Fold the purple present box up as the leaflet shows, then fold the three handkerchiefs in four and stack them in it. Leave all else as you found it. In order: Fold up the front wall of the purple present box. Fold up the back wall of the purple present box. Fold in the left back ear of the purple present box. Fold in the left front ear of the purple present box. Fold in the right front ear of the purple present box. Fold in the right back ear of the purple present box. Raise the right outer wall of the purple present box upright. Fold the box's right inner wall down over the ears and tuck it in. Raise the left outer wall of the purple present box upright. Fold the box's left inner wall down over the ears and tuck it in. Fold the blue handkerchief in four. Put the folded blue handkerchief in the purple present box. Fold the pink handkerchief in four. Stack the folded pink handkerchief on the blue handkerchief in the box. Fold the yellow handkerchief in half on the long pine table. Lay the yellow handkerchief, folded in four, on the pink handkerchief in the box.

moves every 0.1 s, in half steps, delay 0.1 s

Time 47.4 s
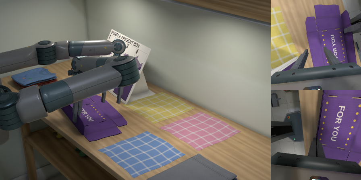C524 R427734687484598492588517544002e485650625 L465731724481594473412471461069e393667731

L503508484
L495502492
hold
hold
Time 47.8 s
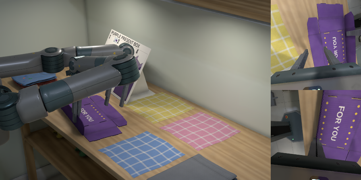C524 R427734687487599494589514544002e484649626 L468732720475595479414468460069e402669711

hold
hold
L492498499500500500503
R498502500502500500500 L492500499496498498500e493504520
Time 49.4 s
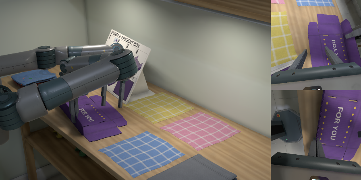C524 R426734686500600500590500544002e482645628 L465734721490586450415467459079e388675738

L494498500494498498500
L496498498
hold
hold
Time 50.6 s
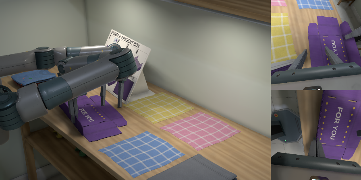C524 R426734686502600501590497544002e482644628 L465734721493584446416466459079e386676740

R494504496509500481500
R494504496509500479500 L496498498
R494504496511500479500
R494504496511500481500
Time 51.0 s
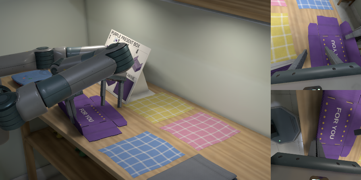C524 R425734686514599506589485544002e479640632 L465734721493584446416466459079e386676740

R494504498509500483500
hold
R498504500504500496500
R498502500
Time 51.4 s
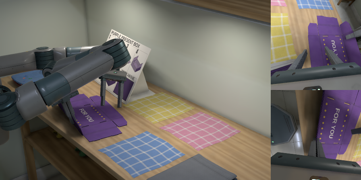C524 R425735686523597511587475543002e476638637 L465734721493584446416466459079e386676740

hold
hold
R498504498504500496500
R496504498505500490500
R496504498509500483500
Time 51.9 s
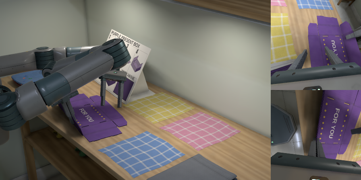C524 R425735686523597511587474543002e476638638 L465734721493584446416466459079e386676740

R496506498509500479500
R496506498511500479500
R496506498511500479500
R496506498509500483500
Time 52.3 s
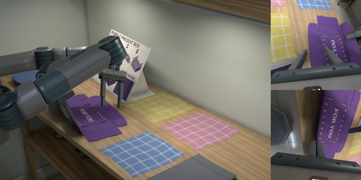C524 R424735685534593516583463541002e472637644 L465734721493584446416466459079e386676740

R496504498507500487500
Re487502517
hold
R498504500502500500500
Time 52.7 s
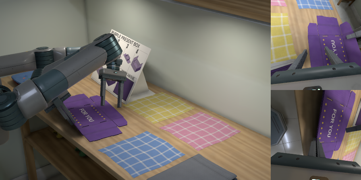C524 R424735685541589520580454539002e467636650 L465734721493584446416466459079e386676740

hold
hold
hold
R498504500500500502540
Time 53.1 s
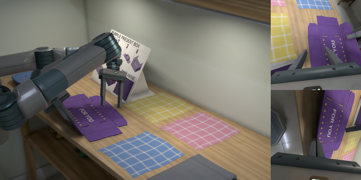C524 R424735685542588521579453539002e466636651 L465734721493584446416466459079e386677740

R498504500500500502540
R498502500500500502540
R498498500500500500522 L496498498
hold
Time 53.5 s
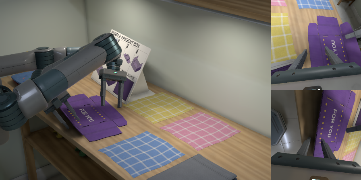C524 R424736685542588521579453539047e467637651 L465734721493584446416466459079e386677740

hold
hold
hold
R494498506502500502500 L492496505498498502500
R491496515504498502496 L485494509498496502500
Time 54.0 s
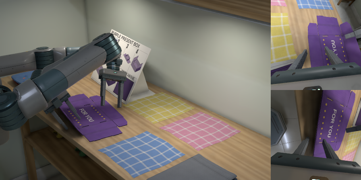C524 R424736685542588520579453539060e467636651 L465734721493584446416466459079e386677741

R486494523506496504500 L477492518496494504500
R480494531508494505495 L471492522494492506500
R475494540509494507500 L468490528493490511500
R473494546511492507493 L464488530493488511500
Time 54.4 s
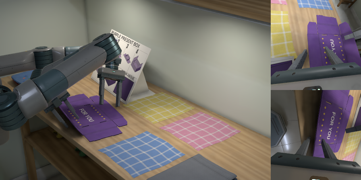C524 R422735688541589523579454539050e467637651 L463733723492583445417464457079e384677743

R471494552513492507500e497508508 L460486537491488513500
R470494554513492507492e495508510 L459484539491486513500
R470496556513492507500e493512513 L457484539491486513500
R469498552510494505492e493514517 L458486537491486513500
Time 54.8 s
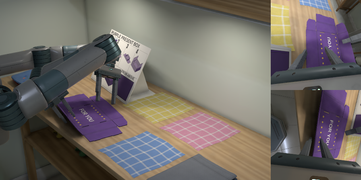C524 R418734696536588530580454540035e466638653 L457731729491579440423456454079e381677747

R475500548508494505500e491514515 L462488533493490513500
R477500542508496503493 L466488528493490511500
R482500535506496504500 L471490522495492508500
R486500527 L477490518494494506500
